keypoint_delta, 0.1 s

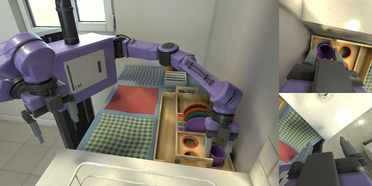R -235 338 364, 0 100 0, -65 0 -76, 94. L 256 510 401, -6 94 -32, -98 0 18, 53. Base. Camera 1405, -1 54 84, 100 2 0

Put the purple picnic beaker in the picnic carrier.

R500500500 L500501501505500499496500500 B500500500
